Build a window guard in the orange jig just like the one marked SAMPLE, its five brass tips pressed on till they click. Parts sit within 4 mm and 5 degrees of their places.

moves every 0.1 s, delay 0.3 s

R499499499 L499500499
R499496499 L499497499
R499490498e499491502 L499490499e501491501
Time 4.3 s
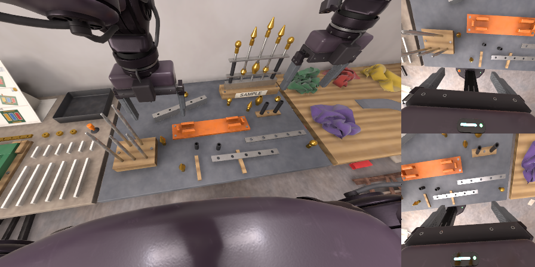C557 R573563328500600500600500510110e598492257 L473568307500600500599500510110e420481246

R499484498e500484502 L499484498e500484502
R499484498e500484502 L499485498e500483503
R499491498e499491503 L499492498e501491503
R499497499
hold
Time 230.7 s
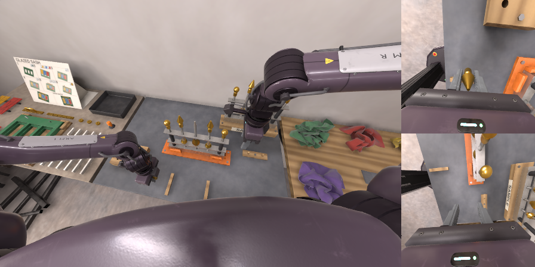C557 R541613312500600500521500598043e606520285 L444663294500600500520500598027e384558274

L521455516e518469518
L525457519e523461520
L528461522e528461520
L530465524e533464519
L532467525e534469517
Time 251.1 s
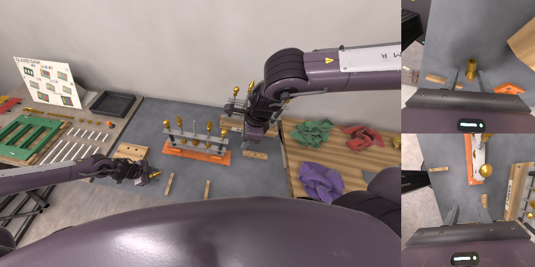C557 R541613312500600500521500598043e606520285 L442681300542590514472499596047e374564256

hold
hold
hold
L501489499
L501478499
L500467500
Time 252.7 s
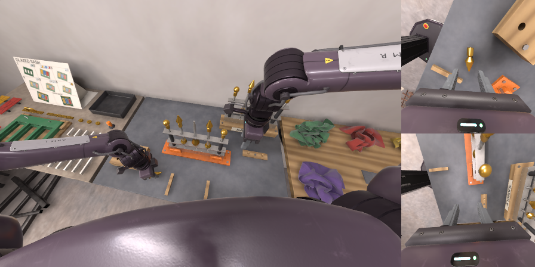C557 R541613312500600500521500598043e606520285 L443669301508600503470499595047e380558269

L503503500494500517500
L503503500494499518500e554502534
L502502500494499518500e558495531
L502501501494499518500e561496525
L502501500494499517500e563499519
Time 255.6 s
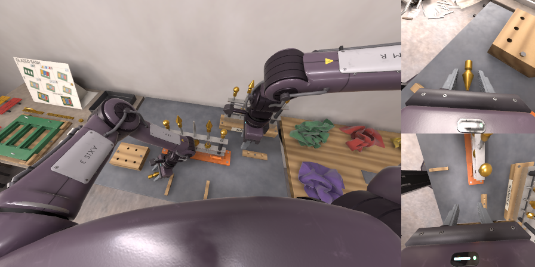C557 R541613312500600500521500598043e606520285 L438681301437574479468500595047e445568301

L499499499500500500460
hold
hold
L499500498500500500462
hold
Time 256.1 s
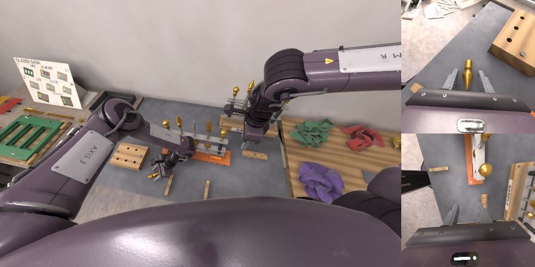C557 R541613312500600500521500598043e606520285 L438681301437574479468500595045e445568301

hold
L499499499500500499500
L499493499501500497500
L499487499502500496500
L499488499503500492500
L500492499504500487500
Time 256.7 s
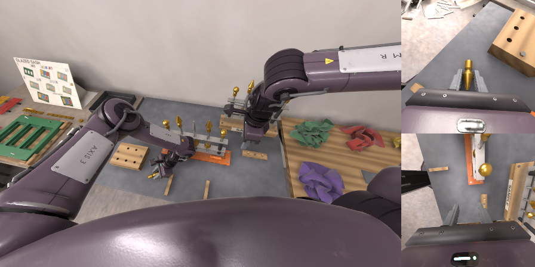C557 R541613312500600500521500598043e606520285 L438681300437575479468500595027e444567301

L500493499505500485500e459482497
L500493499505500485500e454489492
L500494499505499485500e451492487
L500494499505499485500e449494482
L501495499505500485500e450497478
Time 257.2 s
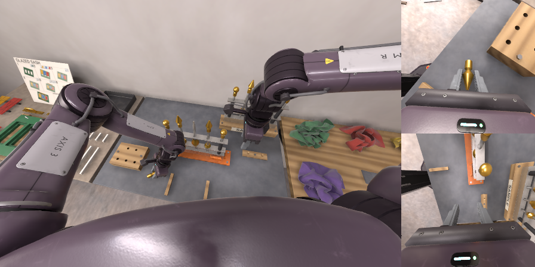C557 R541613312500600500521500598043e606520285 L438676300452586484468500595027e429557302

L501495500506500485500e453500474
L501495500506500485500e456503470
L501496499505500485500e457505466
L501497499505500484500e462507463
L501497499506500484500e465507460
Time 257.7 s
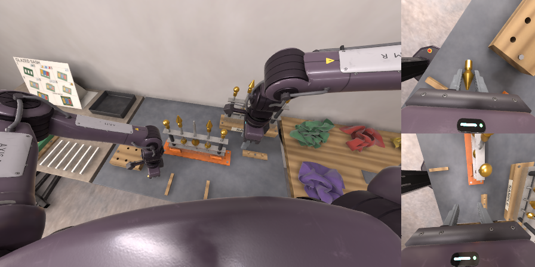C557 R541613312500600500521500598043e606520284 L439673301476597492468500595027e402554291

L501497499506500485500
L501498499505500485500e476506463
L502498500505500485500
L501499500506500485500e483506465
L501499500506500485500
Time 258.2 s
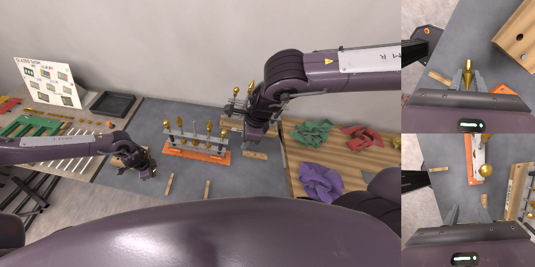C557 R541613312500600500521500598043e606521285 L440672301508600503468500595027e381557271

L501500499505500485500
L501500499505500485500
L501500499506500484500
L502500499506500485500
L502500499505500486500
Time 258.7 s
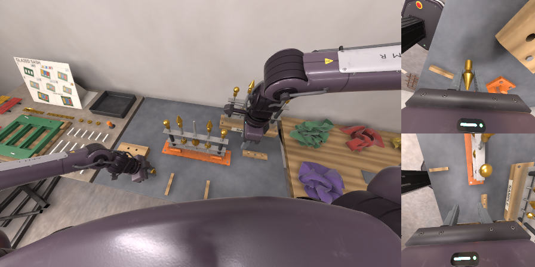C557 R541613312500600500521500598043e606521285 L440672302536593512468500595027e372560253

L501500499504500489500
L500500499503500493500
L501499500501500496500
hold
L501499499500500500500
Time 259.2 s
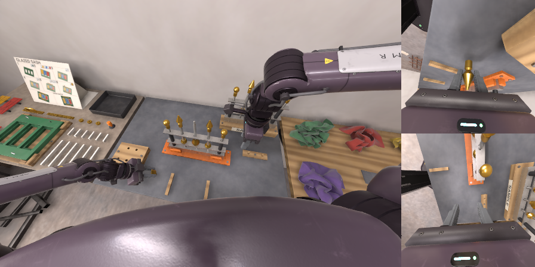C557 R541613312500600500521500598043e606520285 L441673302559578520468500595027e370561245

hold
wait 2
L501499499
L502499499
hold
hold
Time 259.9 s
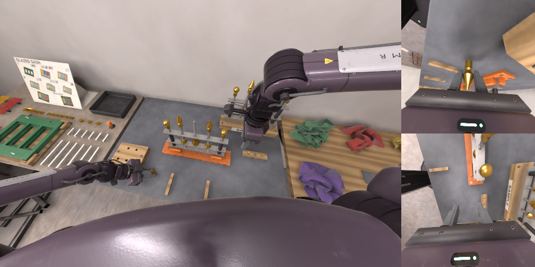C557 R541613312500600500521500598043e606520285 L441673302561576521468500595027e370562245

hold
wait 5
L501503499
L501506499
L500506499
L500505499500500500523
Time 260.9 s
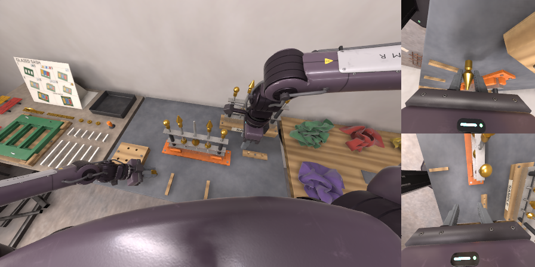C557 R541613312500600500521500598043e606520285 L441673302561576521468500595027e370562245

hold
hold
L501499499
hold
hold
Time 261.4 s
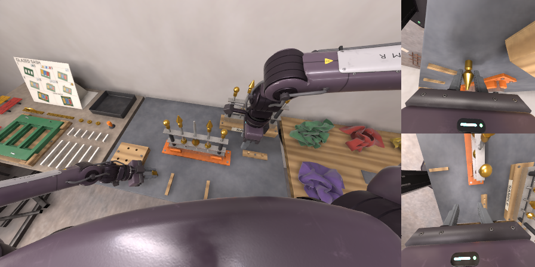C557 R541613312500600500521500598043e606520285 L441676301561576521468500595027e371563247

L500499499
L497494498
L493487497
L490480496
L489477495
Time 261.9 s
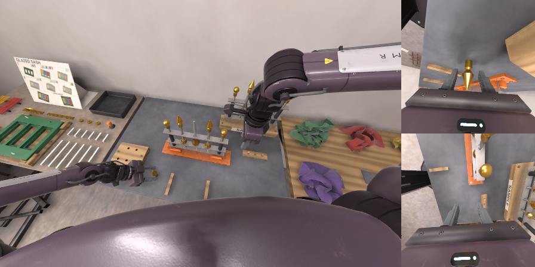C557 R541613312500600500521500598043e606520285 L441676301561576521468500595050e371563247

L491481495
L494486496
L497492498
hold
hold
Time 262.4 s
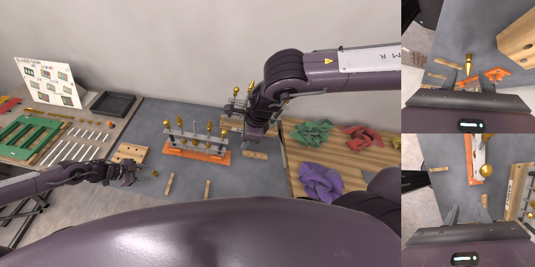C557 R541613312500600500521500598043e606521285 L436667300561576521468500595050e369558238

hold
L501499499499500503500
L502499499498500506500
L504498500497500510500
L505498501496500513500
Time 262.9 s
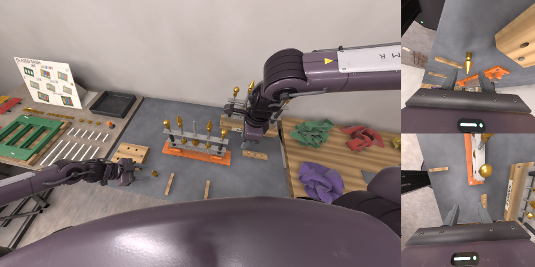C557 R541613312500600500521500598043e606520285 L435665299561577520468500595050e368557236

L505498501495501514500
L505498501494501515500e504497527
L505498500495500516500
L504497501495500517500
L505497500494501516500
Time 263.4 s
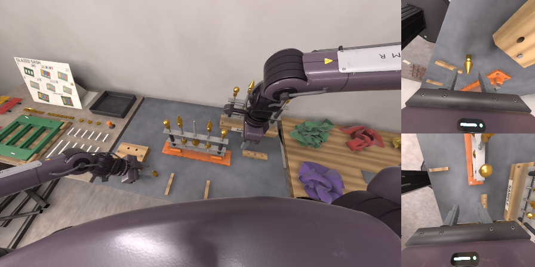C557 R541613312500600500521500598043e606520285 L437664300543589514468500595050e369557241

L504497500494501516500
L504497500495500515500
L504497500496500514500
L502497500497500511500
L501497500498500507500
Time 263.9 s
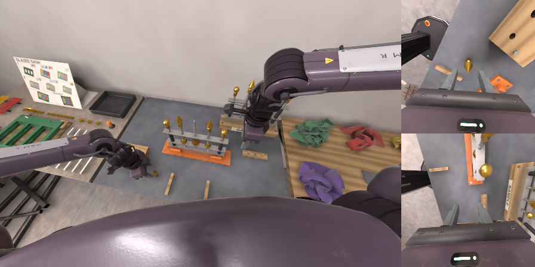C557 R541613312500600500521500598043e606520285 L439663301514599504469500595050e374556260

hold
hold
hold
hold
hold
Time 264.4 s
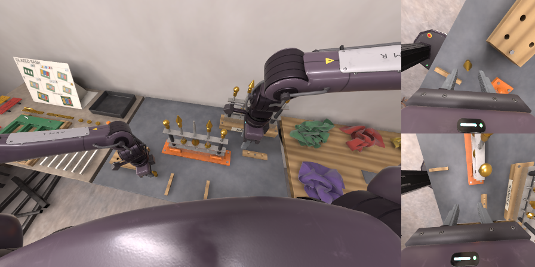C557 R541613312500600500521500598043e606520285 L439662301500600500469500595050e381556272

L501500499
hold
L500500499
hold
hold
L501507499
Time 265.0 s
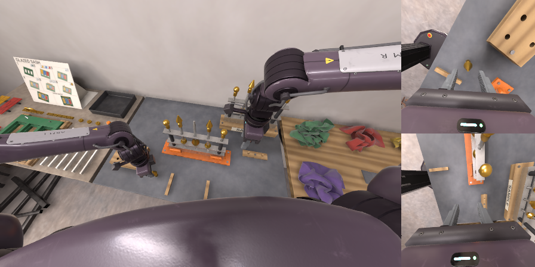C557 R541613312500600500521500598043e606520285 L439662301500600500469500595050e382556272

L501515499499500501500
L500522499
L501526499
L500526499
L500523499501500500460
L500518499501500500460
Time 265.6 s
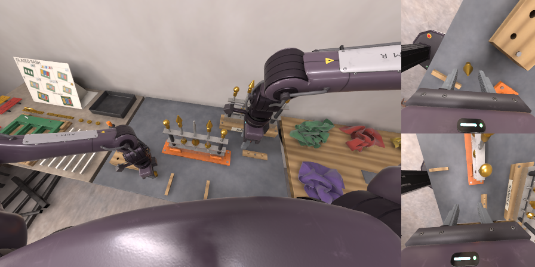C557 R541613312500600500521500598043e606520285 L440668301499600499469500595050e384559274

L500512499500500500460
L500506499500500500460
L500502499500500499469
hold
hold
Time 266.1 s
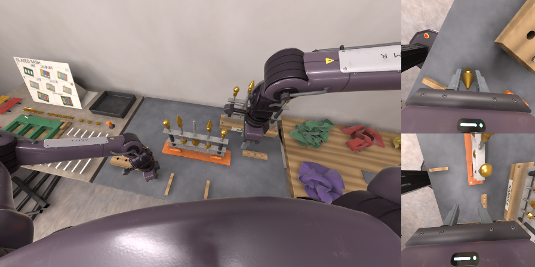C557 R541613312500600500521500598043e606520285 L440680301499600499469500595027e386565276

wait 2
L500491499
L500479499e496486499
L500463499e494481496
L501452499e492477494
L502447499
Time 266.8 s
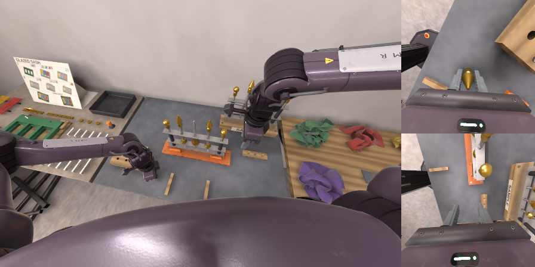C557 R541613312500600500521500598043e606520285 L439680301500600499469501595027e386564276

L504446501
L508447504
L512448507e506475507
L518451511e514467515
L524453514e523458520
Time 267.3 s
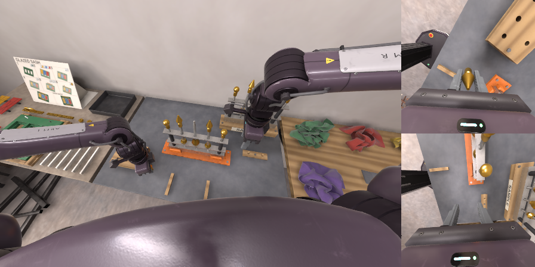C557 R541613312500600500521500598043e606520285 L440654301500600500469500595027e381552272

L529458516e529456521
L533461518e534458520
L536466521e537466520
L538470523e539477521
L539473524e538482519
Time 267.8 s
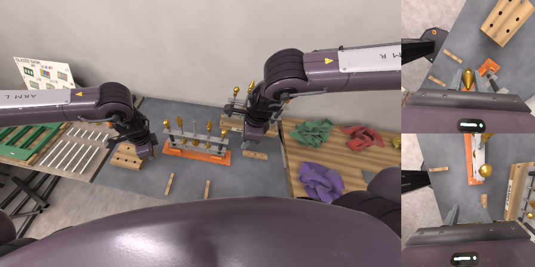C557 R541613312500600500521500598043e606520285 L451628308500600499469500595027e390533278

L539474524e542479515
L539474523e544480512
L539473523
L538474522e544486508
L534477521e544484503
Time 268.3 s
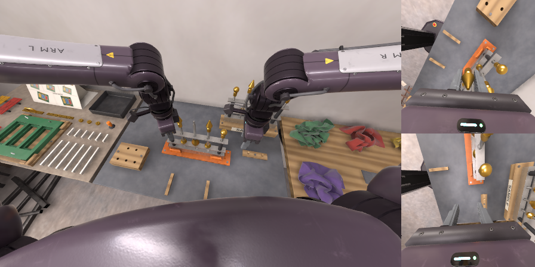C557 R541613312500600500521500598043e606520285 L470613320500600499469501595027e410518288

L526481516
L517487510
L508493504
hold
hold
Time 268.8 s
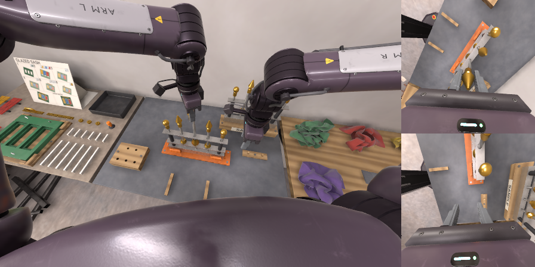C557 R541613312500600500521500598043e605520284 L492599333500600499469501595027e432510290

hold
hold
hold
L499499499
L497499499
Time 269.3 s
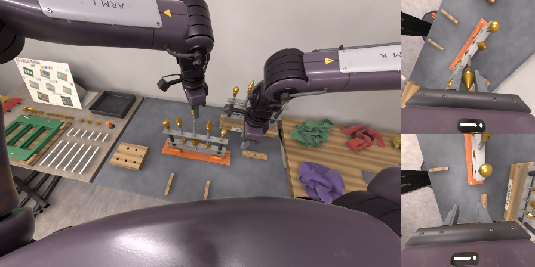C557 R541613312500600500521500598043e606520285 L494598334500600499469501595027e435509291

hold
hold
hold
hold
hold
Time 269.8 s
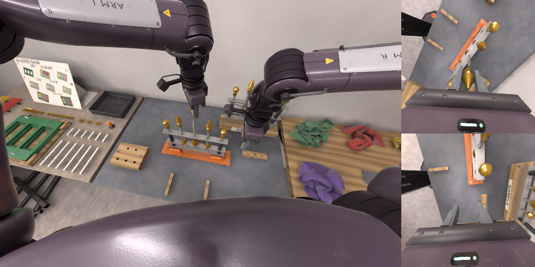C557 R541613312500600500521500598043e606520284 L494598334500600499469501595027e434509291

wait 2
L499499498
hold
L498502498
L496510498500501501500
L496516499
L497516499
L498513499
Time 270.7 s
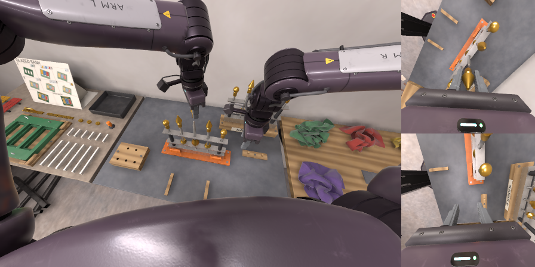C557 R541613312500600500521500598043e606520284 L494598334500600499469501595027e434510291

L498509498
L500508498
L501509497
L502511497
L501511498
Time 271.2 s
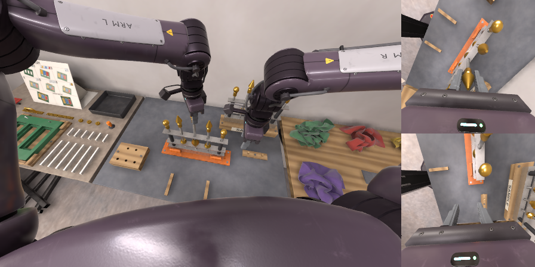C557 R541613312500600500521500598043e606520284 L493606334499600499470500595027e434513293

L500511499
L499514498
L498517498
hold
hold
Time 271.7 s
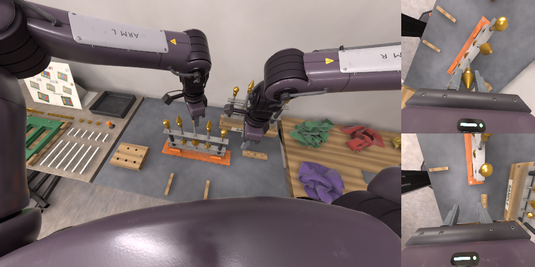C557 R541613312500600500521500598043e606520285 L494611335499600500470500595027e435516295

L497510499
L497503498
L498495497499500501500
L498487496
L499481496
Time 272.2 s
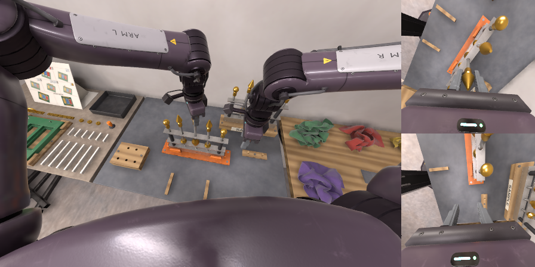C557 R541613313500600500521500598043e605521286 L494611335500600500470500595027e435516296

L499481496
L499488497
L499495498
hold
hold
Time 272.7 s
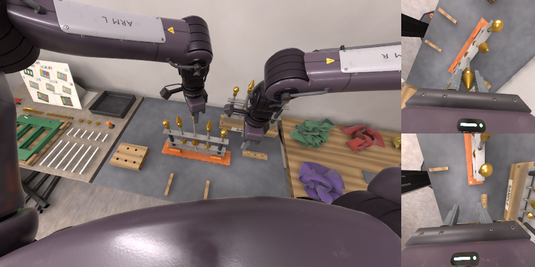C557 R541613311500600500521500598043e606520284 L494604334499600500470500595027e435513293

L499498498499500500500
hold
L499501497
L498508497
L498513498
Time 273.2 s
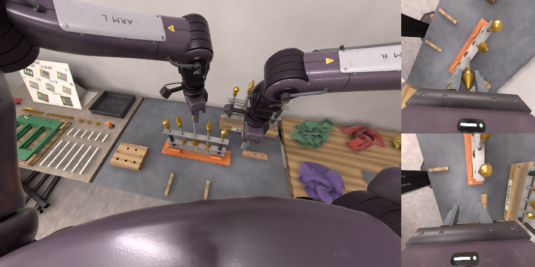C557 R541613312500600500521500598043e606520284 L494604334499600499470500595027e435513292

L499513498
L499510498499500500516
L499504498
hold
hold
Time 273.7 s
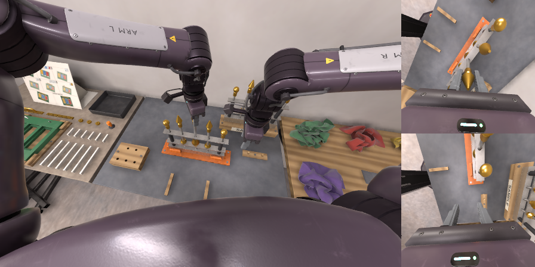C557 R541613312500600500521500598043e606520284 L494610334499600499470500595027e435515294

hold
hold
R501497500 L499495499
R506492500 L499486499
R513486500 L499474498501500500540
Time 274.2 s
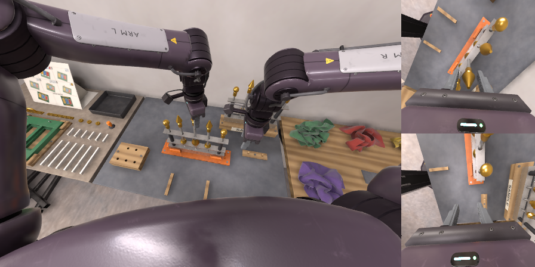C557 R541613312500600500521500598043e606520285 L494610334499600499470501595043e435516295

R519480500 L499464497501500500540
R522476500 L489465497500500500540
R522476501e513499481 L472476497500500500540
R518480502e508494483 L456489496500500499540
R511485501e504493488 L447498496500500499540e463496486
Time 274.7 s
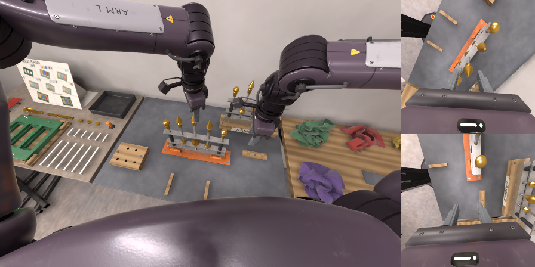C557 R547608312500600500521500598043e611521279 L494600334499600499470500595043e435511291

R505490500e502497494 L445503496500500500536e465498486
Re501499498 L447504496e467501486
R502499499 L449504495e468503484
L450504495500500500500e469503482
L449504495
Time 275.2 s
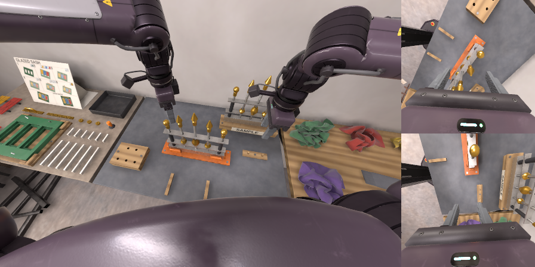C557 R556598314500600500521500598043e615520271 L469595333499600500470500595092e417507284

L447503496
L448504496
L451503496
L459503496
L470502497
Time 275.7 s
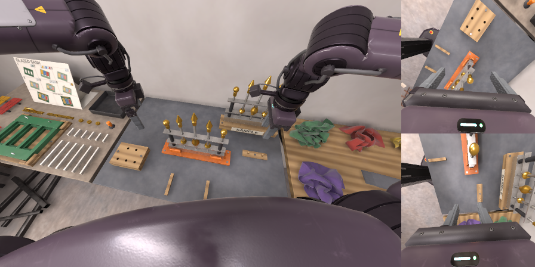C557 R556598314500600500521500598043e615520270 L440597332500600500470500595110e399509274

L483500498501500500500
hold
hold
L501500499
L500500499
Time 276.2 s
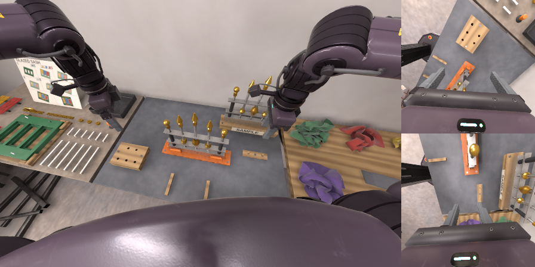C557 R556598314500600500521500598043e616520270 L424598331500600500470500595110e390512266

hold
hold
R499499498
hold
hold
hold
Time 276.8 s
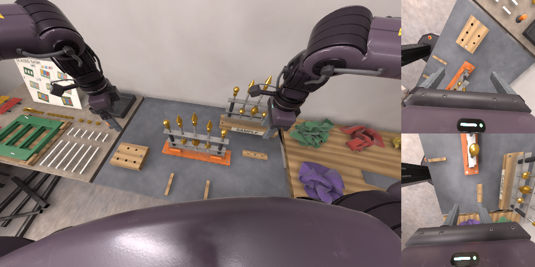C557 R556598314500600500521500598043e616520270 L424598331500600500470500595110e390512266

hold
hold
hold
hold
hold
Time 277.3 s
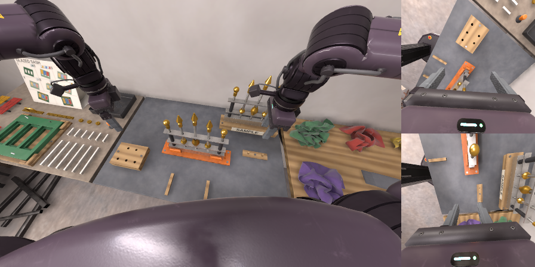C557 R556598314500600500521500598043e615520270 L424598331500600500470500595110e390512266

hold
hold
hold
hold
hold
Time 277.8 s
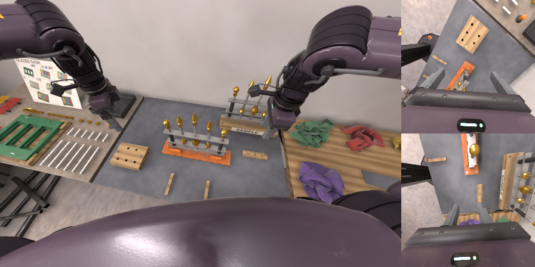C557 R556598314500600500521500598043e615520270 L424598331500600500470500595110e390512266

done
